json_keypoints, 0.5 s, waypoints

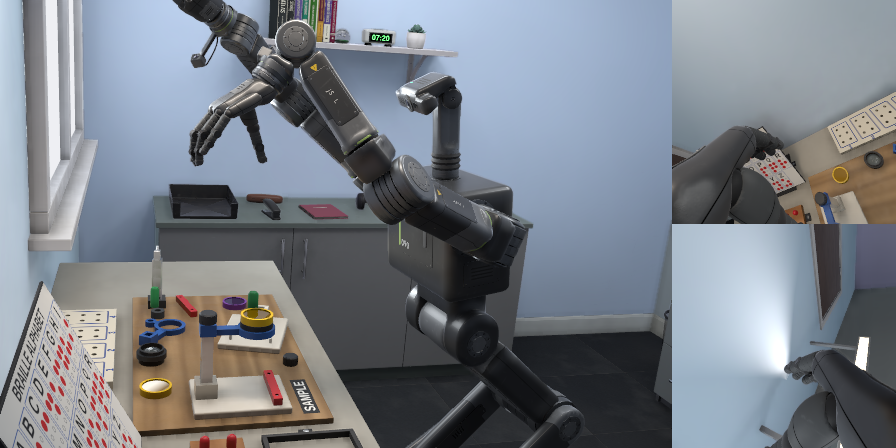R 655 -144 752, 72 -24 65, 35 94 -3, 96, tips 15 -12 123, 21 106 124, 4 106 125, -13 107 122, -28 104 102. L 595 178 443, 0 0 -100, -100 0 0, 96, tips 15 12 123, 21 -106 124, 4 -106 125, -13 -107 122, -28 -104 102. Base. Camera 973 1408 669, -42 -87 -25, -91 41 7
{"right": {"points": [568.1, -114.3, 674.6, 634.7, -198.0, 754.1, 675.0, -89.3, 750.2], "thumb": [15.0, -12.1, 123.1], "index": [21.1, 105.7, 124.2], "middle": [4.0, 106.3, 125.3], "ring": [-12.5, 106.7, 121.6], "little": [-28.2, 104.4, 102.2]}, "left": {"points": [594.8, 178.3, 563.3, 536.9, 178.3, 443.2, 652.9, 178.5, 443.3], "thumb": [15.1, 12.0, 123.1], "index": [21.1, -105.7, 124.2], "middle": [4.0, -106.2, 125.3], "ring": [-12.5, -106.9, 121.5], "little": [-28.1, -104.4, 102.2]}, "base": [0.0, 0.0, 0.000]}

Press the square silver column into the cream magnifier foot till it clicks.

{"right": {"points": [613.6, -140.4, 641.1, 666.0, -261.1, 620.1, 741.2, -177.9, 649.7], "thumb": [14.9, -12.0, 123.1]}, "left": {"points": [595.1, 178.5, 563.1, 537.1, 178.5, 443.1, 653.1, 178.7, 443.1]}, "base": [-0.1, 0.1, 0.000]}
